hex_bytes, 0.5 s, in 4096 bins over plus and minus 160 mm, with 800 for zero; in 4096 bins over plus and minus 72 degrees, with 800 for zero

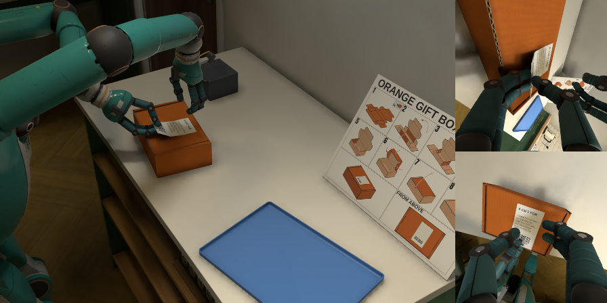R -120 776 1268, -8 98 19, 65 20 -73, 36, tips 0 -27 146, 12 26 147, -12 26 146. L -211 845 1262, 78 62 8, 60 -77 22, 0, tips 0 9 145, 12 -7 146, -12 -6 146. Base. Camera 947, -1 60 80, 100 1 0

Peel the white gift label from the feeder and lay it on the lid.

81D7B097B7757F389DB66800800800800800800800800800800800800800800800FFF800800800800800800800800800800800800
